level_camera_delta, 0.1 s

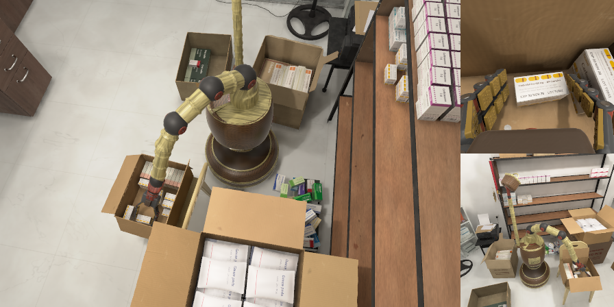R -585 1843 427, -39 70 -60, -91 -17 38, 96. Base. Camera 2323, -5 91 41, 100 5 0

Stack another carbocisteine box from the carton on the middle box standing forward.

R508498501499495494499 B500500500
